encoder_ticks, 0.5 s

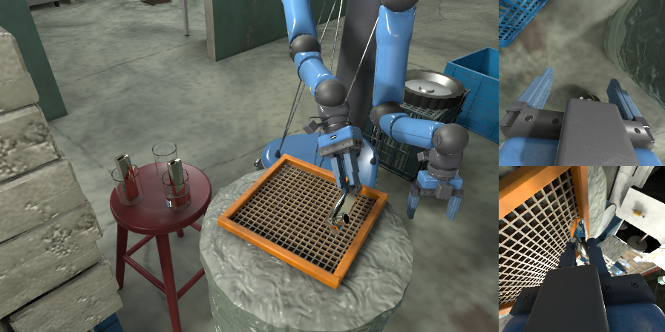R joints -54 55 44 6 -47 -133, 544 451 745, 40 68 -61, -25 73 64, 24. L joints 57 10 107 0 -107 -12, 316 586 590, 9 15 -98, 71 -70 -4, 94. Torso joints 387. Camera 1131 784 1303, -50 -59 -63, -76 65 0
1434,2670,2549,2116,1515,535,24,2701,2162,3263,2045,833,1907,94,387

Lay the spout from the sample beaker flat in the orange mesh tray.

1433,2665,2530,2118,1545,530,0,2701,2162,3263,2045,833,1907,94,387
